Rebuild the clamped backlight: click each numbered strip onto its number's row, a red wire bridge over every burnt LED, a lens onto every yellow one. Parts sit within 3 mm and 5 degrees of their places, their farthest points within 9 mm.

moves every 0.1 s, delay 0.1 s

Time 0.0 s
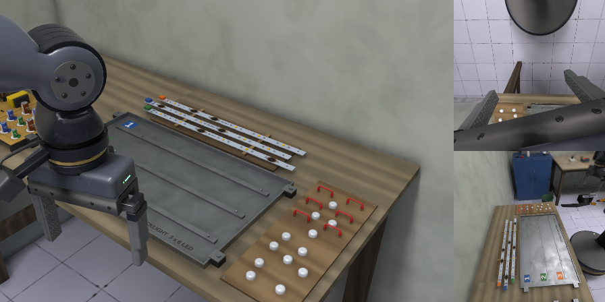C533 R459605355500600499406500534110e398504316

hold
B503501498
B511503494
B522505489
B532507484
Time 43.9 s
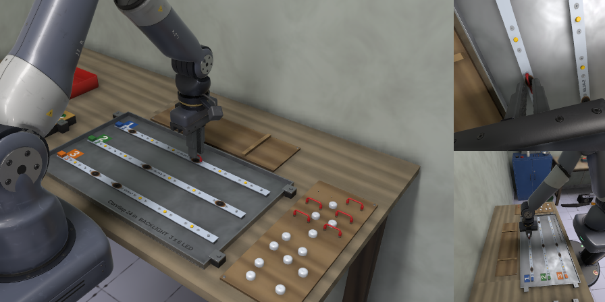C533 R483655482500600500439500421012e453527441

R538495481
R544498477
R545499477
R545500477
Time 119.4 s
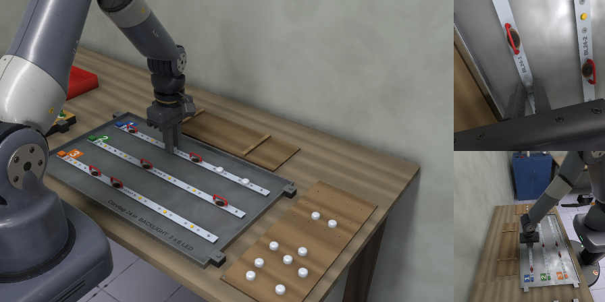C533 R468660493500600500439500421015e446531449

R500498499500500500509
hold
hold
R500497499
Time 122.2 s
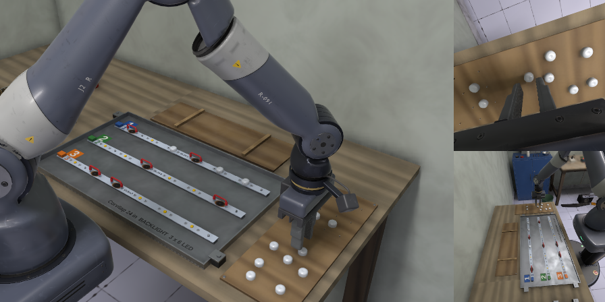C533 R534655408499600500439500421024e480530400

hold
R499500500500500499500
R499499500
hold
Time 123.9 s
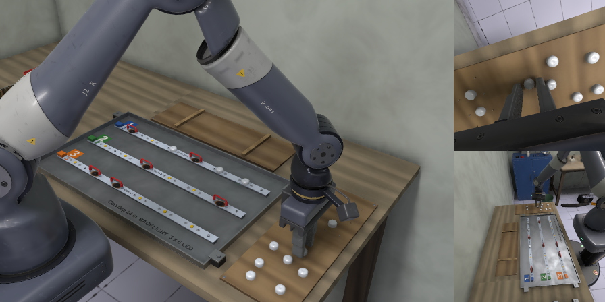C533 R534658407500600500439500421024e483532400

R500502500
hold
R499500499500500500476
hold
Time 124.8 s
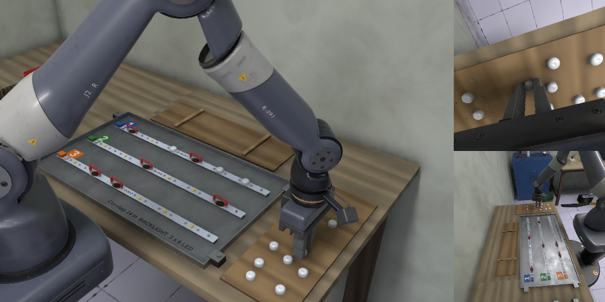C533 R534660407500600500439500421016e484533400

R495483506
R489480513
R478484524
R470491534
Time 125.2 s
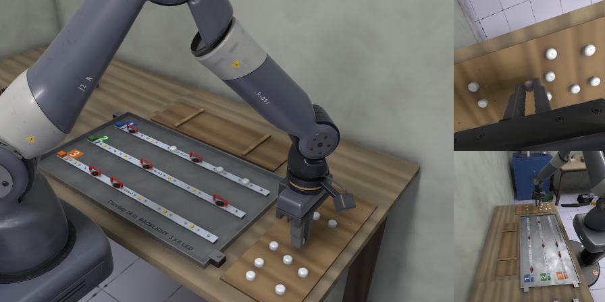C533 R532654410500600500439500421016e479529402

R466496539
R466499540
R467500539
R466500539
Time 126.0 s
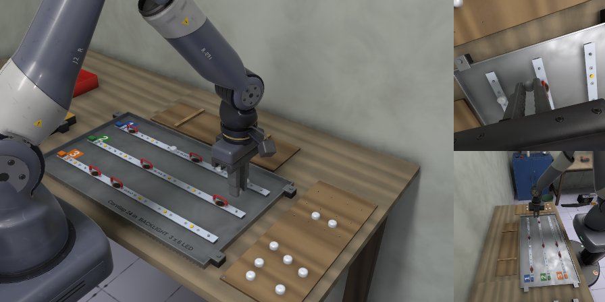C533 R504652444501600499439500421016e464522420

R466499539
R466499539
R467500539
R466500539
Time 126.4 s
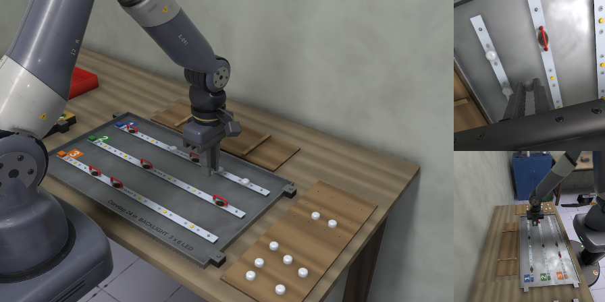C533 R489652461501600499439500421016e456522429

R466499539
R466499539
R467500539501500501500
R467500539
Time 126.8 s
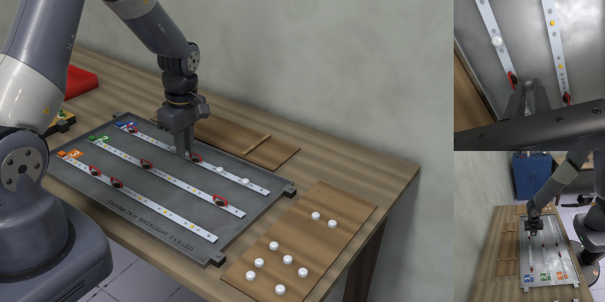C533 R475652479501600499439500421016e448523439

R467500539
R468500537500500501500
R472504533
R478509525
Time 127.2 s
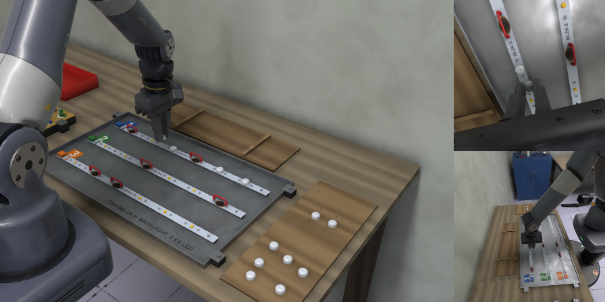C533 R462652495500600500439500421016e440527448

R486512515
R494511506
R499507501
hold
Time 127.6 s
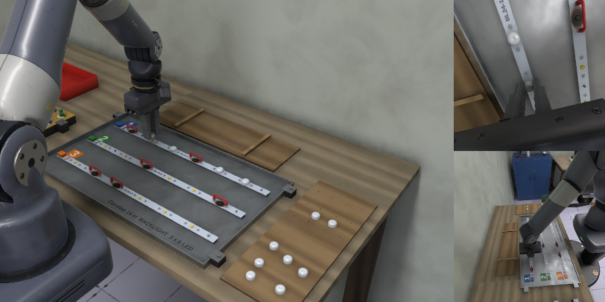C533 R454657505500600499439499421016e437532454

hold
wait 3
R501499498
hold
hold
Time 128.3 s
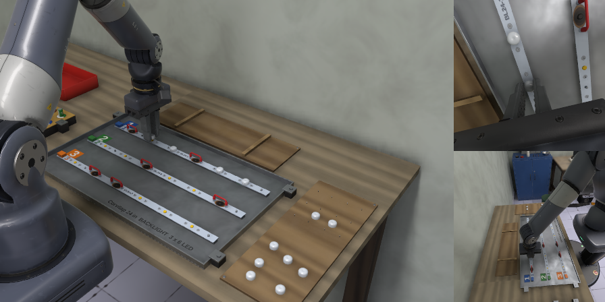C533 R454658505500600500439500421016e437532454

hold
R500501499
R500502499
R500504499
R500504499
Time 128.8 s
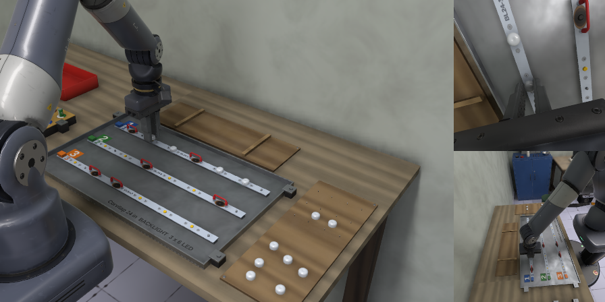C533 R454658504500600500439500421016e438532454

R500505499
R500505499
R500506499
hold
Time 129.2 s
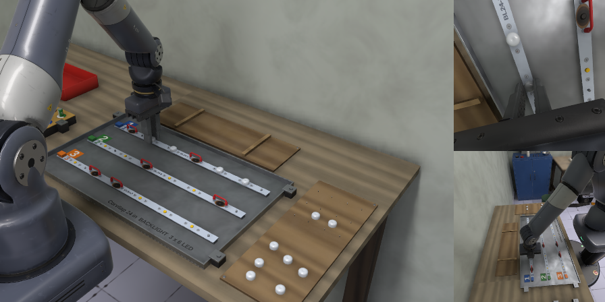C533 R454660504500600500439500421016e438533455

R500502499
R500499499
R500498499
hold
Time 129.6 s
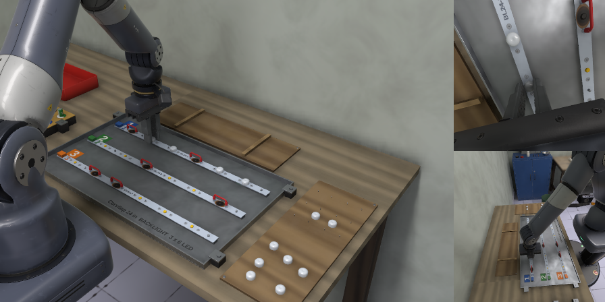C533 R454660504500600500439500421016e438533455

hold
R500498499500500500510
R500498499500500500508
hold
hold
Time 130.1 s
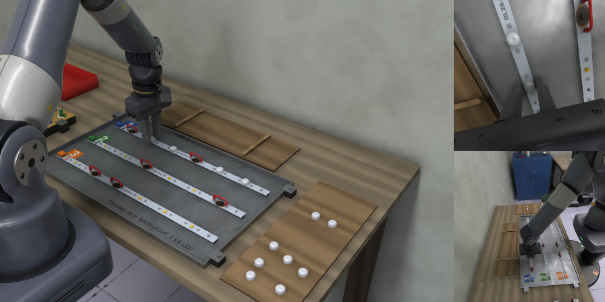C533 R454659504500600500439500421024e438533455

R500497499
R500493498
R503488494
R508484487
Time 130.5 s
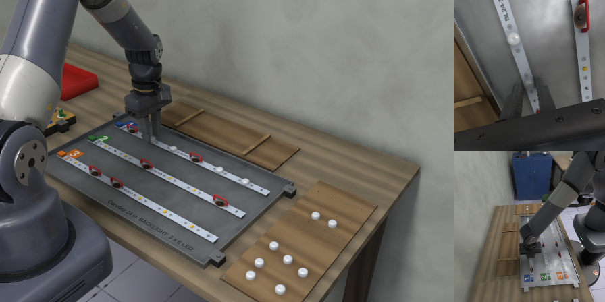C533 R454658504500600500439500421024e437532454

R516485477
R525490466
R530496460
R531499458
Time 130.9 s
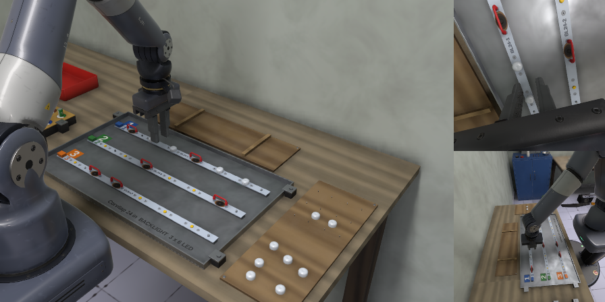C533 R461652495500600500439500421024e440526447

R531499458
R530499458
R531500457
R530500458
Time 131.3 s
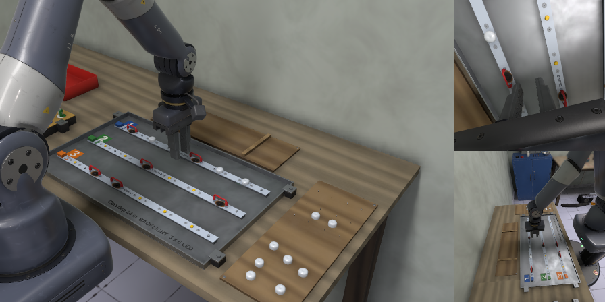C533 R476652475499600500439500421024e448523438

R530500458
R531499458
R531499458500500499500
R530500458
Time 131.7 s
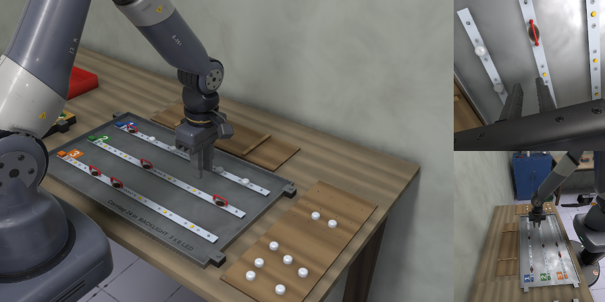C533 R487652459499600500439500421024e456521428

R530500459
R530499459
R530499458
R530500458
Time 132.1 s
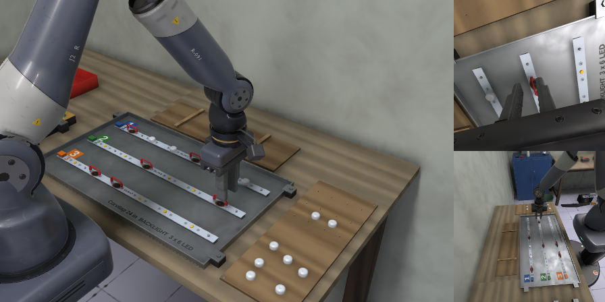C533 R502652438499600500439500421024e463520418

R530500459
R530500459499501499500
R528501461
R524505467
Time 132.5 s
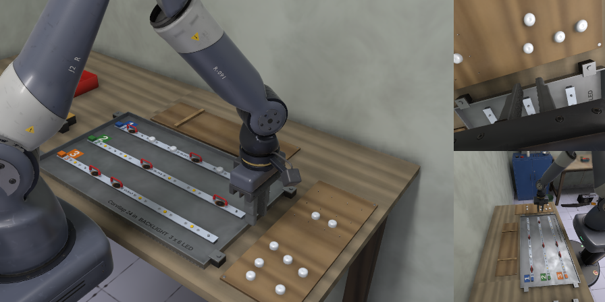C533 R514652422500600500438500421024e470522408

R517508476
R510510487
R504508495
hold
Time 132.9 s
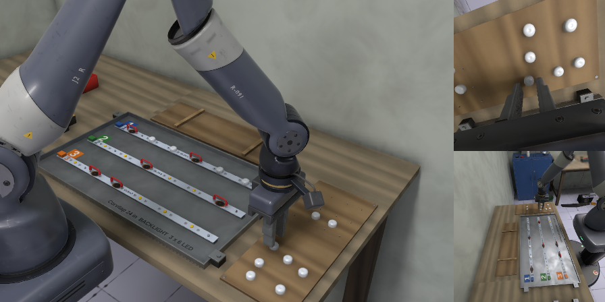C533 R522656411500600500438500421024e476526403

hold
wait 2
R499500500
R499500501
hold
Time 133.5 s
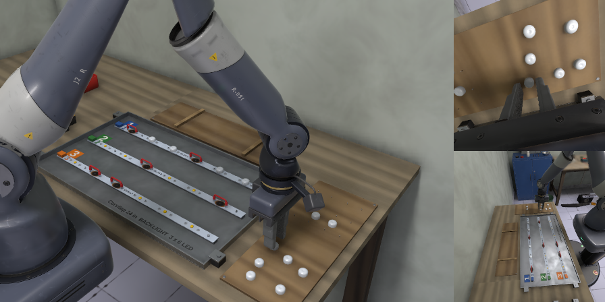C533 R522657411500600500438500421024e476526403

hold
R499500500
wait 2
R499503500
R499506500
R500507500
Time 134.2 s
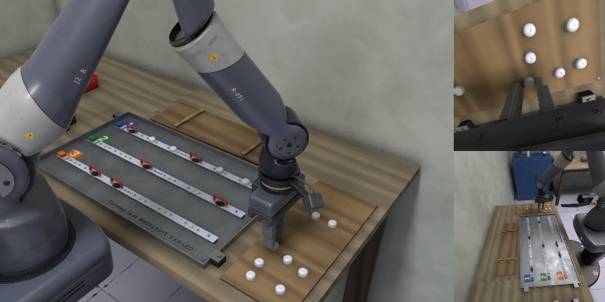C533 R521657411500600500438500421024e477527403

R500506499
R500505499
hold
hold
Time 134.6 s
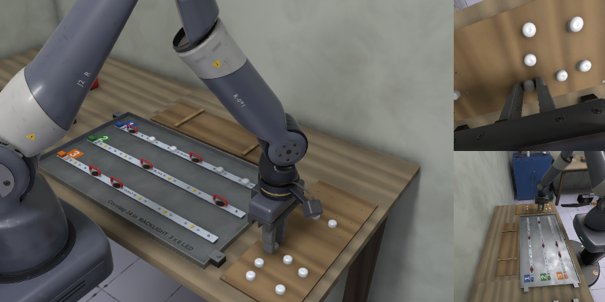C533 R521660411500600500438500421024e478528403

R499500500500500500476
hold
hold
hold
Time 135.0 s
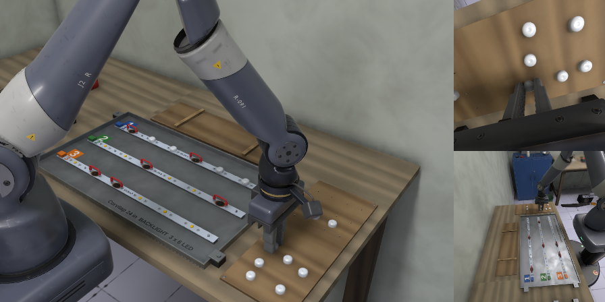C533 R521660411500600500438500421016e479528403

R500499500
R500495500
R499490501
R494484505
R488480511
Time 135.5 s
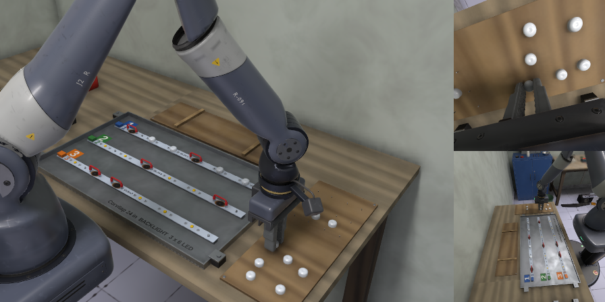C533 R521659411500600500438500421016e477527403

R478483523
R468490533
R464496537
R464499537
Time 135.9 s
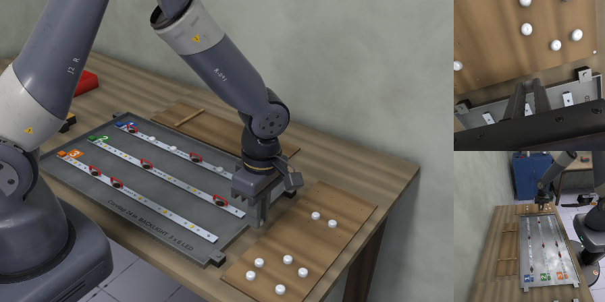C533 R512652421500600499438500421016e469521408

R464500537
R464500538
R464500538
R465501536
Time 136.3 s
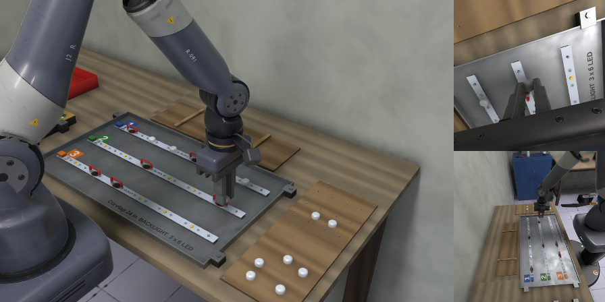C533 R497652438501600499438500421016e461519417

R469505531
R476510525
R486513515
R494512506
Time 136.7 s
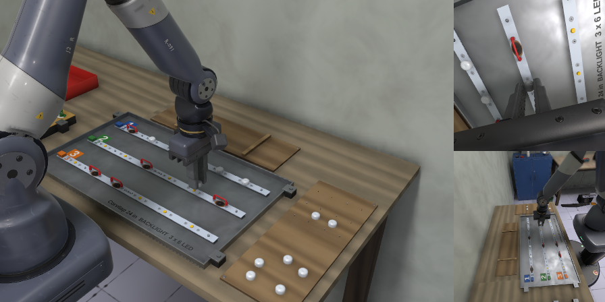C533 R484654452501600499438500421016e455519426

R498507501
R499502500501499500500
hold
hold
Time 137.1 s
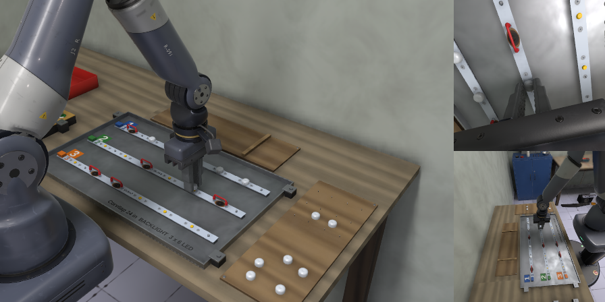C533 R482658453500600500439500421016e456522429

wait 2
R501499499
hold
R501500499
hold
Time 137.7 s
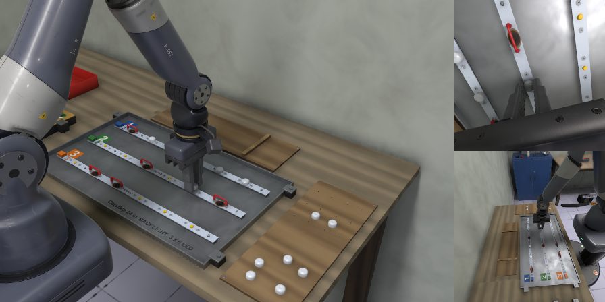C533 R482657453500600500439500421016e456521429

hold
hold
R499501499
R499502500
R499504500
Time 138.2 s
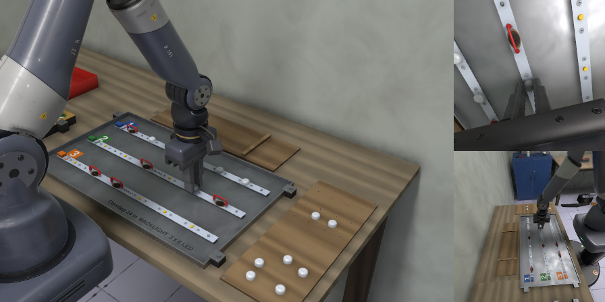C533 R482658453500600500439500421016e456522429

R500505499
R500505499
R500504499
R500505499
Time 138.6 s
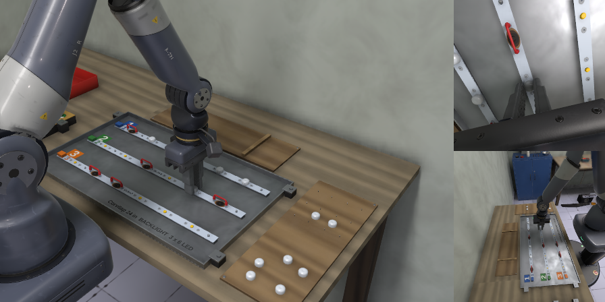C533 R482659453500600500439500421016e457523430

R500505499
R500502499
R500499499
hold
hold
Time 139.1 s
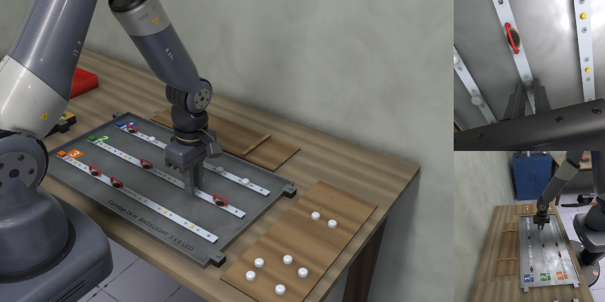C533 R482659453500600500439500421016e457523430

R500498499500500500510
R500498499500500500508
hold
hold
hold
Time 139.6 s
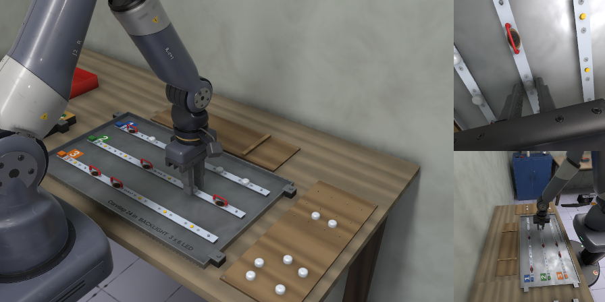C533 R482659453500600500439500421024e457522430

R499496500
R501491498
R506486492
R513483485
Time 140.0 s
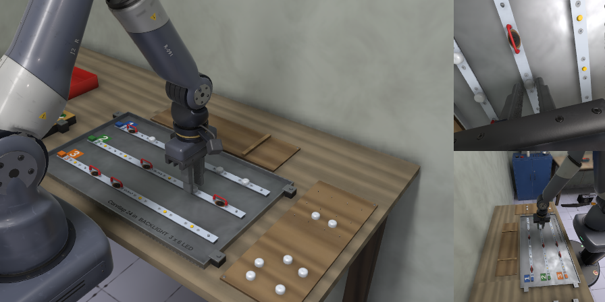C533 R482657453500600500439500421024e456521429

R522488475
R530494467
R532498463
R532499462
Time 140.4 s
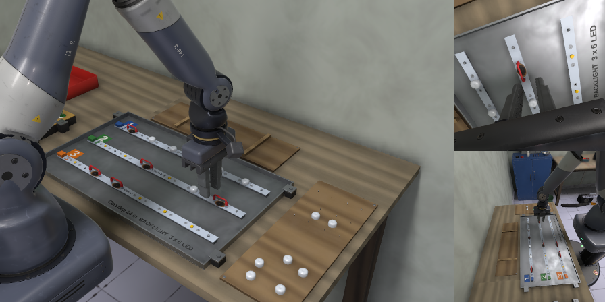C533 R493652441500600500439500421024e458519420

R533500463
R533500463
R532500463
R533499462
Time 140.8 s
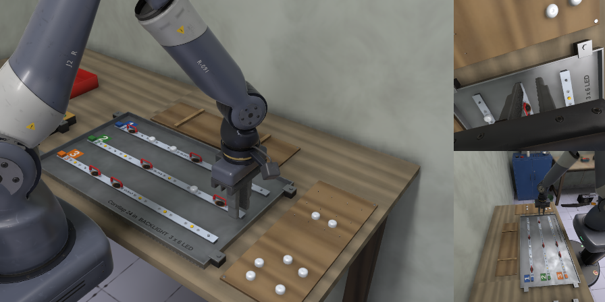C533 R507652425500600501439500421024e466520411

R532499463
R532500464
R529504468499500499500
R524507473
